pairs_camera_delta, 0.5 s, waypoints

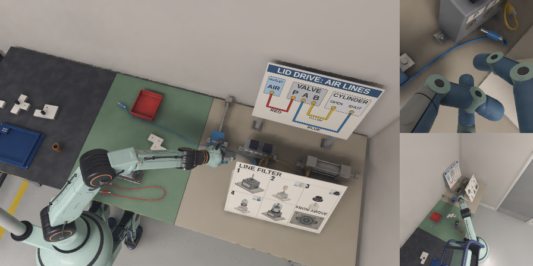R 136 102 1388, 76 1 65, 19 95 -24, 25, tips 0 28 103, 15 9 146, -14 8 147. Base. Camera 1408, 0 -38 -92

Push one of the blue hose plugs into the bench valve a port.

position x=-164 y=-76 z=-8 rotation rx=-3.6 ry=-26.6 rz=-11.4 grip=+1 thumb thumb_x=+0 thumb_y=+0 thumb_z=+0 index index_x=+0 index_y=+0 index_z=+0 middle middle_x=+0 middle_y=+0 middle_z=+0 | base forward=+0 left=+0 turn_left=+0.0
